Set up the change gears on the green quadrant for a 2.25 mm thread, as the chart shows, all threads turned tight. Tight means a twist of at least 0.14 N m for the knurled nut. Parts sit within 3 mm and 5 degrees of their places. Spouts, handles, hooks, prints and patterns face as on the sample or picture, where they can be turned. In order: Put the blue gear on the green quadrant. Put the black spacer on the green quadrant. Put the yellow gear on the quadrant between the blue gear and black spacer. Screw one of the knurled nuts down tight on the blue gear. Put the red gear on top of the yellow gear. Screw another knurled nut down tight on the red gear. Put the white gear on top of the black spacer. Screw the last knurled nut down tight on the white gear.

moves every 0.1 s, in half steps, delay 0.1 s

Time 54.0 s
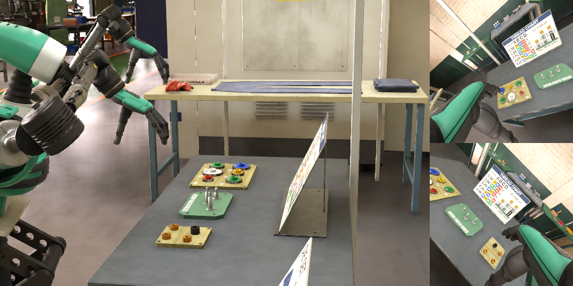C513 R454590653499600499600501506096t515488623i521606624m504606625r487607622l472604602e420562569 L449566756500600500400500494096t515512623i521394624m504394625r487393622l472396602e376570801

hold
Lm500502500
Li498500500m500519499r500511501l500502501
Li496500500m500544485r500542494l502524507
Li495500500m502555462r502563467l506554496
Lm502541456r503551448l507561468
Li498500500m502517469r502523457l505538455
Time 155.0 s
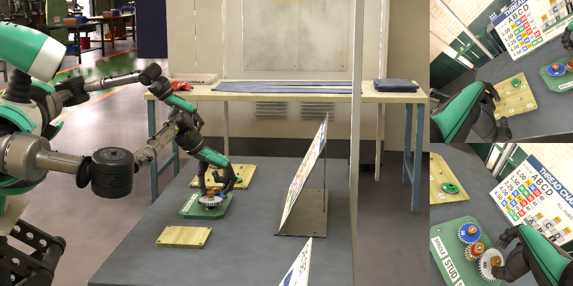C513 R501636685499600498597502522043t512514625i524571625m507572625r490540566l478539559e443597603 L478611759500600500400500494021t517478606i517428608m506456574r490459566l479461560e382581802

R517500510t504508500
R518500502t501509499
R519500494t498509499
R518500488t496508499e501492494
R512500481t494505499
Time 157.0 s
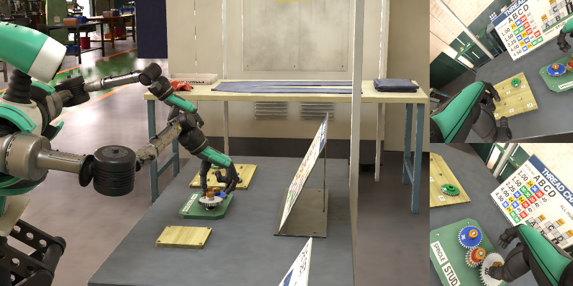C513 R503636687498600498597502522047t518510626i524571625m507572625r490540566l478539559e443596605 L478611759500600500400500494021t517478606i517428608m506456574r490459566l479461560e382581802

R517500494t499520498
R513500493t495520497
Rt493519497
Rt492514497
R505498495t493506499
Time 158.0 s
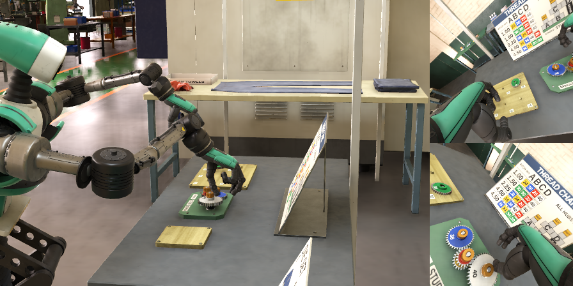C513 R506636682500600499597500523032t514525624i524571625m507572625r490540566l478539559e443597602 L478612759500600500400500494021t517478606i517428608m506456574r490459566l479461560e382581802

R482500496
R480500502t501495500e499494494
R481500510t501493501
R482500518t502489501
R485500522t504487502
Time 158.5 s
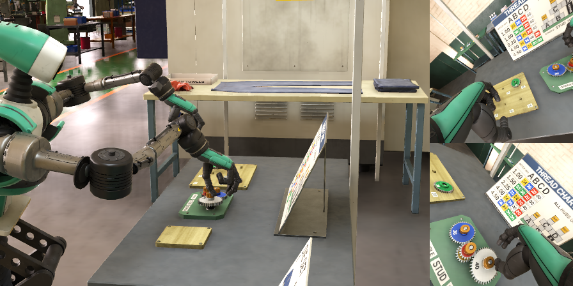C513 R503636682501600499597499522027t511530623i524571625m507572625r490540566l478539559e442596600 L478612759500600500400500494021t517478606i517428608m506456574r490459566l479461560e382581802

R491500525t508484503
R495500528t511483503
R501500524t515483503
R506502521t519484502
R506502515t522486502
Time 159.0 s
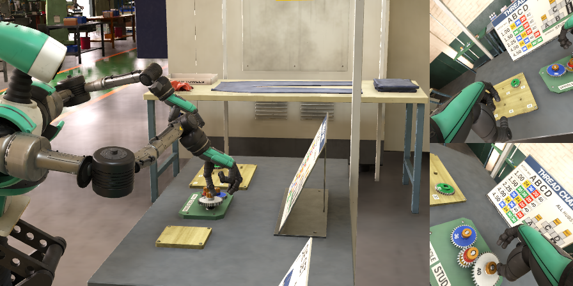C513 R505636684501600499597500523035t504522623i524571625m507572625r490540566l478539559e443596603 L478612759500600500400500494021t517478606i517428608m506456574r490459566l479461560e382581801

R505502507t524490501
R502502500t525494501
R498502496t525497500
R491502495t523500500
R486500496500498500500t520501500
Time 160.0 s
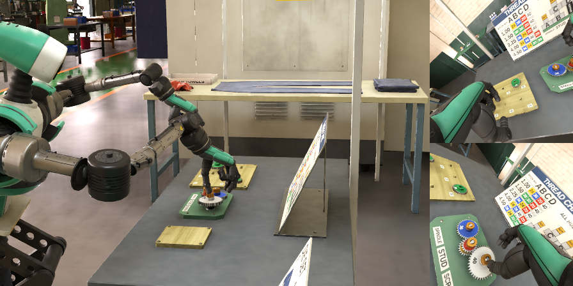C513 R503634681501600498591500541037t524520625i524571625m507572625r490540566l478539559e441596597 L478612759500600500400500494021t517478606i517428608m506456574r490459566l479461560e382581802

R486500502498412502500t490502500e492504483
R500498498500402502500t487503500
R502500498502400500500t489502499
R500506500506420499500
R500514498512450497500
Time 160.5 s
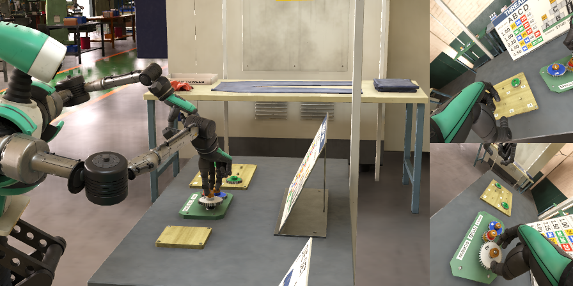C513 R498634682501600499530501596035t517521625i524571625m507572625r490540566l478539559e440598595 L478612759500600500400500494021t517478606i517428608m506456574r490459566l479461560e382581802

R500514496510476497500t499500500
hold
R502500498
R500500500500500500500
hold
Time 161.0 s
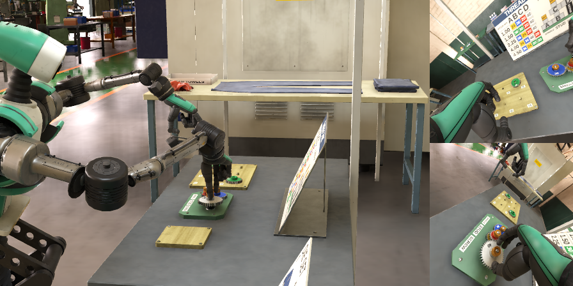C513 R498636682501600505514495599036t515521624i524571625m507572625r490540566l478539559e440601596 L478612759500600500400500494021t517478606i517428608m506456574r490459566l479461560e382581802

hold
hold
R494500503500502500500t500504500i500496500m500496500
R489502507500504502500t500505500i500495500m500495500
R491502505500506502500
R496500502500506500500t499504500i500495500m500495500
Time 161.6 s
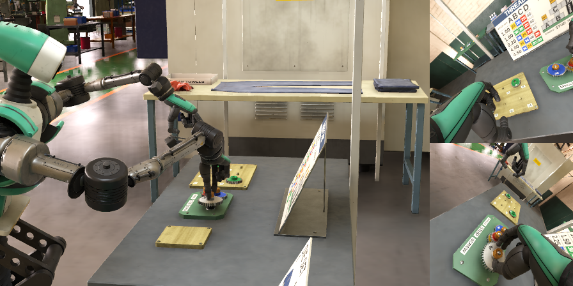C513 R497636683501600505515495599029t516524624i524568625m507569625r490540566l478539559e440601596 L478612759500600500400500494021t517478606i517428608m506456574r490459566l479461560e382581802

R500500498500506500500t499504500i500495500m500495500
R500500498500506500500t500504500i500495500m500495500
R500500500500506500500t500504500i500495500m500495500
R498500500500508500500t500504500i499495500m499500500
R498498500500518500500t500502500i499500500m500501500
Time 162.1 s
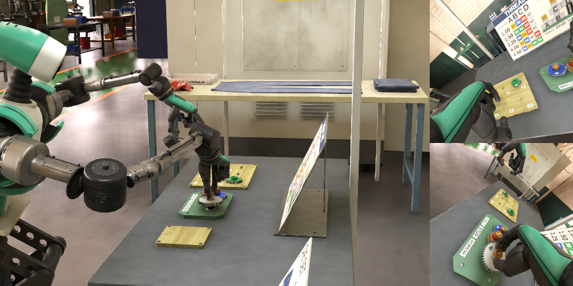C513 R496636683501600505521495598017t515530624i524561626m507563626r490540566l478539559e439602595 L478612759500600500400500494021t517478606i517428608m506456574r490459566l479461560e382581802

R498500500500530500500t501512496i499494498m499493497r500500499e494492481
R500500500500536500500t503522492i498489496m499487495r500500497l501500497
R500498500500538500500t503520493m499488496
R500498500500538500500t504522492i498488496m500488495r500500497
R500498500500540498500i498489496r500500497l501500498
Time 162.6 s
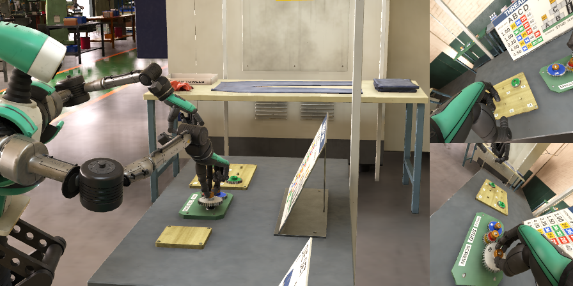C513 R496636683502600504546495589013t513533624i524560625m505562625r490540564l479540557e438600591 L478612759500600500400500494021t517478606i517428608m506456574r490459566l479461560e382581802

R500498500500540498500t506525490i497488495m500486494l500500498
R500498500500538500500t507529488i497487495m499484493r500500497l500500498
R500498500500538500500t508532486i497486494m499483492r500500497l500500498
R500500498500540500500t509531485m499483491l500501498
R500500498500540500500t510531485m499482491r500501498l500501498e507492511
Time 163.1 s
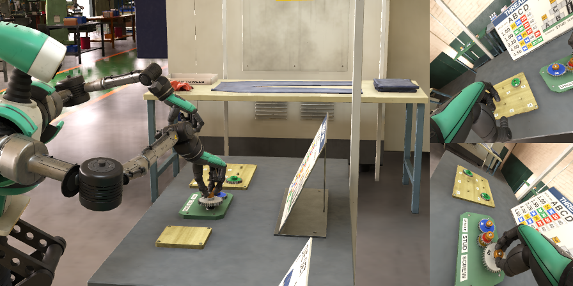C513 R496636684505600503576495564012t511533623i524558625m507563626r490540559l479540553e438600591 L478612759500600500400500494021t517478606i517428608m506456574r490459566l479461560e382581802

R500498498500538500500t511531486r500501498
R502498498500528500500
R500498498500518500500t512530486r499501499l500501499
R500498498500514500500
R500500498500496500500t513531485m497480490r500501499
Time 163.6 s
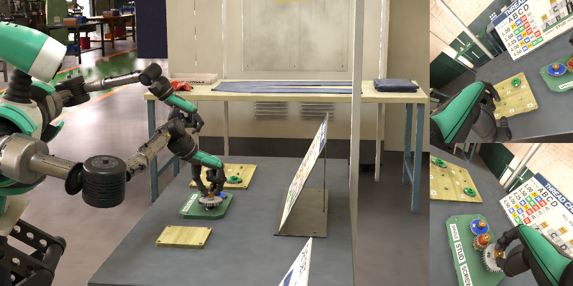C513 R496636684506600502590494543012t511534623i525557625m508563626r490541557l478541551e439599593 L478612759500600500400500494021t517478606i517428608m506456574r490459566l479461560e382581802

hold
hold
Rr500502499
hold
R502498498500506502500
R502498496500518502500t513531485
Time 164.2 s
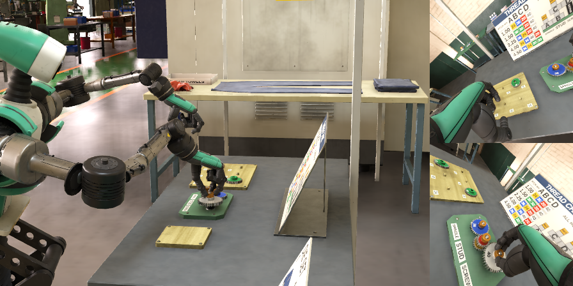C513 R496636684506600502589494545011t512534623i525557625m506563626r490543556l478542551e439599593 L478612759500600500400500494021t517478606i517428608m506456574r490459566l479461560e382581802

R502500496500530502500
R502500498500536500500
R502500498498534500500
R502500496498524502500
R502500496500518502500t515531485i496486494
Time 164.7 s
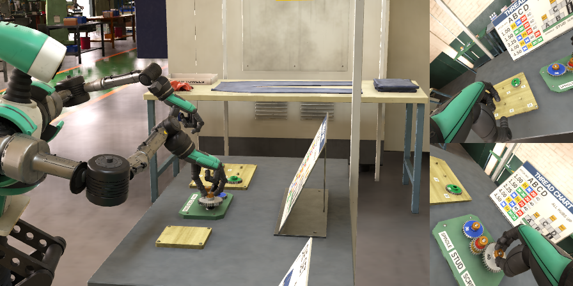C513 R496636684506600500598494521011t512534623i525558625m506563625r490543556l478542551e441599597 L478612759500600500400500494021t517478606i517428608m506456574r490459566l479461560e382581802

R500500498500494500500
hold
R500500498
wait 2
Rt509517494i498493497m499490495
Rt501500500i500500501m500499500
Rt500499500i500501500m500501500
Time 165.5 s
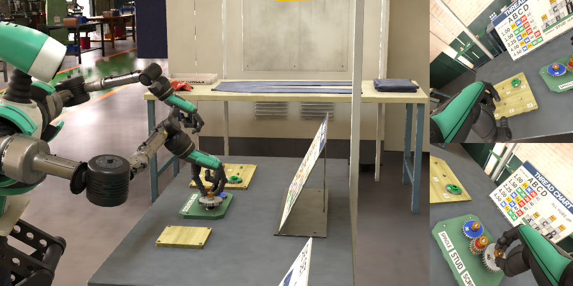C513 R496636684506600500597494523013t512533623i525558625m506563625r490543556l478542551e441600598 L478612759500600500400500494021t517478606i517428608m506456574r490459566l479461560e382581802

Rt501499500i500502500m500501500
R500500498500500500500t501499500m500502500
Rt501498500i500503500m500502500
R498500500t502492500i500511500m500508500r500498504l500499501
Rt503490501i500514500l501498505
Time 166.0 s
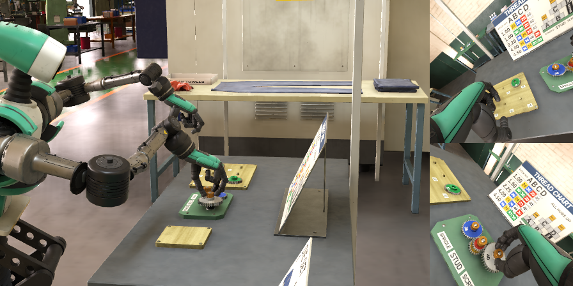C513 R496636684506600500597494522018t512530624i525561625m506566626r490543556l478542551e441600598 L478612759500600500400500494021t517478606i517428608m506456574r490459566l479461560e382581802

Rt503493501i499510500m500505500r500498507l500499504
Ri499503500r500500504l500499503
Rt501500500r500500504l500500502
hold
R500496500l500500502
R500490500r500500502
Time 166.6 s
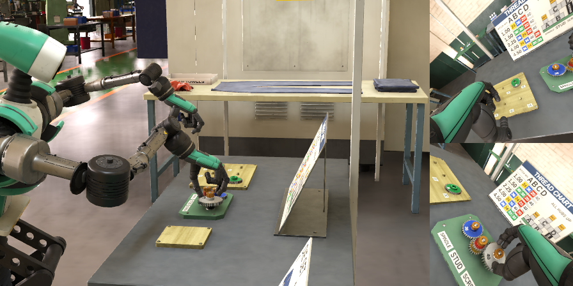C513 R496636684506600500597494522036t515521624i524573625m506572626r490541563l478540556e441600598 L478612759500600500400500494021t517478606i517428608m506456574r490459566l479461560e382581802

R500476500500502502500l500500502
R498462500500504502500r500499501
R495448493500506502500r500499501l501499502
R490434481500508502500
R485436460500508502500e495468473
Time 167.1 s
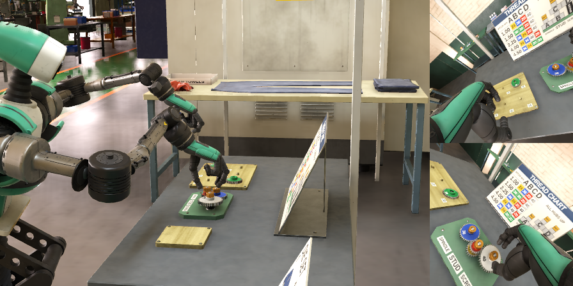C513 R496630684505600500598495521036t515521624i524572625m506572626r490541566l478540559e442597598 L478612759500600500400500494021t517478606i517428608m506456574r490459566l479461560e382581802

R473450436500508504500e484474450
R467464420500510504500e475486437
R464470413500510504500e470492432
R467476420499510506500e467492438
R472480432500508504500
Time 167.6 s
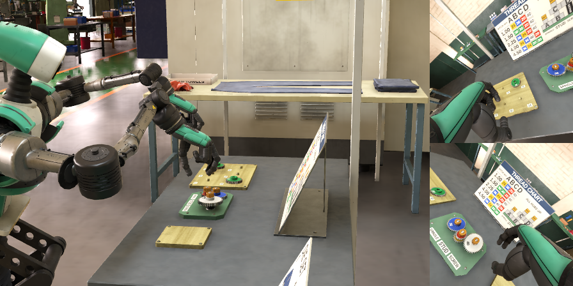C513 R489616666503600500599497511036t515521624i524572625m506572626r490540566l479539560e437591585 L478612759500600500400500494021t517478606i517428608m506456574r490459566l479461560e382581802

R476482447500506504500
R482490462
R491492477500502502500
hold
hold
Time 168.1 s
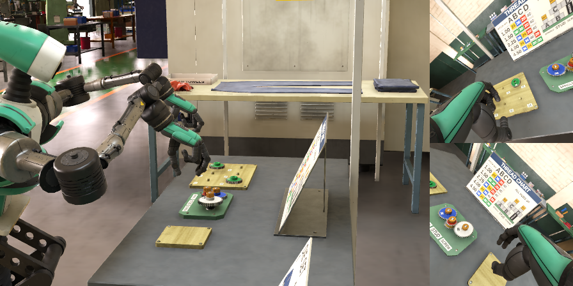C513 R483612653500600500600500506036t515521624i524572625m506572626r490540566l479539560e430590575 L478612759500600500400500494021t517478606i517428608m506456574r490459566l479461560e382580802

hold
hold
hold
hold
hold
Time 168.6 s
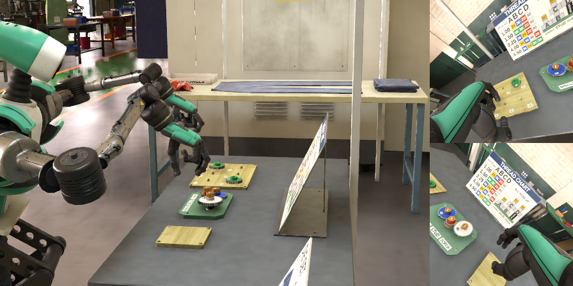C513 R483612653500600500600500506036t515521624i524572625m506572626r490540566l479539560e430590575 L478612759500600500400500494021t517478606i517428608m506456574r490459566l479461560e382580802

hold
hold
hold
hold
hold
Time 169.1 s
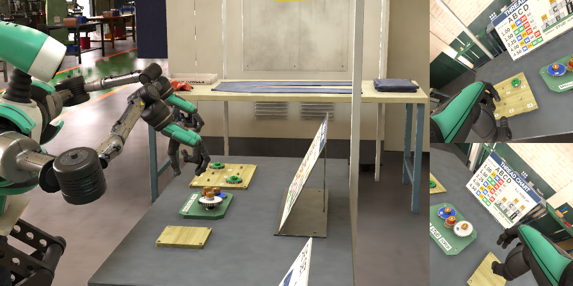C513 R483612653500600500600500506036t515521624i524572625m506572626r490540566l479539560e430590575 L478612759500600500400500494021t517478606i517428608m506456574r490459566l479461560e382580802

done
